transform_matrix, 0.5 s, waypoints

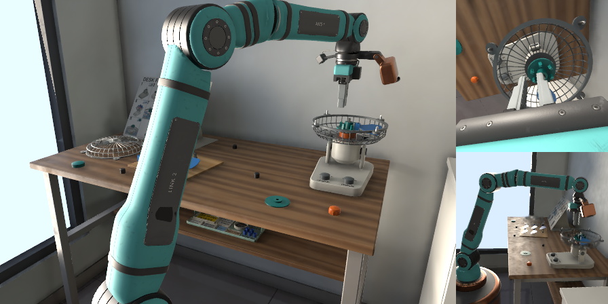R 626 -496 244, 3 0 -100, 94 -34 3, 18. Base. Camera -497 -292 441, 94 14 -32, 14 -99 0
matrix: 0.344 0.939 0.029 0.626 0.939 -0.344 -0.004 -0.496 0.006 0.029 -1.000 0.244; gripper: 0.018
base: 0.000 0.000 0.000

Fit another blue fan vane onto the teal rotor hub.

matrix: 0.387 0.922 0.027 0.622 0.922 -0.388 0.020 -0.275 0.028 0.017 -0.999 0.236
